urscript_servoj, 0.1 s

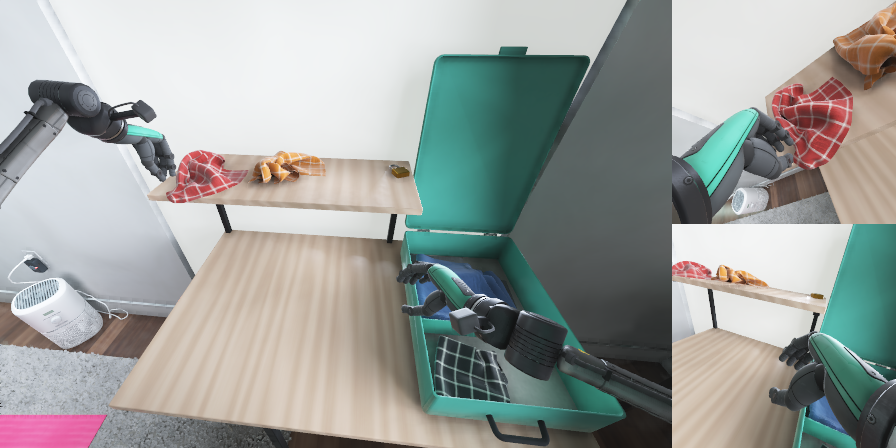R joints 24 67 -54 129 3 -28 92, 426 -96 242, 26 57 -78, 93 7 35, 45, tips 15 17 124, 21 76 125, 4 77 125, -13 77 122, -28 79 109. L joints 60 56 -30 72 57 -74 6, 601 475 388, 5 0 -100, -99 -10 -5, 10, tips 13 -34 123, 23 -59 127, 3 -58 126, -13 -58 122, -28 -60 109. Torso joints 366. Base. Head 6 37. Camera 97 9 676, 77 8 -63, 11 -99 0
servoj([0.4147, 1.1774, -0.9446, 2.2584, 0.0609, -0.4900, 1.6081]) # right
rq_move(136) # right
set_thumb([0.015, 0.017, 0.124]) # right
set_index([0.021, 0.076, 0.125]) # right
set_middle([0.004, 0.077, 0.125]) # right
set_ring([-0.013, 0.077, 0.122]) # right
set_little([-0.028, 0.079, 0.109]) # right
servoj([1.0462, 0.9773, -0.5266, 1.2502, 1.0015, -1.2947, 0.1077]) # left
rq_move(230) # left
set_thumb([0.013, -0.034, 0.123]) # left
set_index([0.023, -0.059, 0.127]) # left
set_middle([0.003, -0.058, 0.126]) # left
set_ring([-0.013, -0.058, 0.122]) # left
set_little([-0.028, -0.060, 0.109]) # left
set_torso([0.366])
set_base([0.000, 0.000, 0.0000])
set_head([0.1069, 0.6526])

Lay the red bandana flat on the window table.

set_thumb([0.015, 0.018, 0.124]) # right
set_little([-0.028, 0.078, 0.109]) # right
servoj([1.0504, 0.9721, -0.5341, 1.2469, 0.9927, -1.3009, 0.1079]) # left
rq_move(207) # left
set_thumb([0.014, -0.030, 0.124]) # left
set_index([0.022, -0.063, 0.126]) # left
set_middle([0.004, -0.063, 0.126]) # left
set_ring([-0.013, -0.063, 0.122]) # left
set_little([-0.028, -0.065, 0.109]) # left
set_base([0.000, 0.000, 0.0001])
set_head([0.1084, 0.6553])
